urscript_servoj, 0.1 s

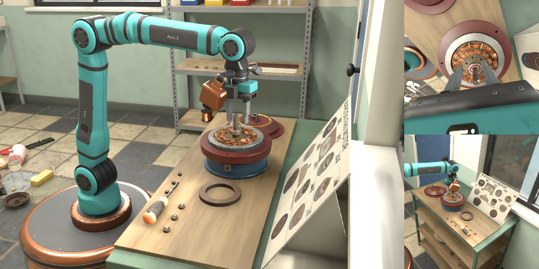R joints 18 5 89 0 86 95, 683 -202 157, 0 0 -100, 92 -38 0, 44. Base. Camera 832 -1323 620, -21 89 -41, 98 21 -4
servoj([0.3122, 0.0942, 1.5479, -0.0026, 1.4949, 1.6525])
rq_move(153)
set_base([0.000, 0.000, 0.0000])

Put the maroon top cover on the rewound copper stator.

servoj([0.2102, 0.0775, 1.5702, -0.0024, 1.4906, 1.7536])
set_base([0.000, 0.000, -0.0002])
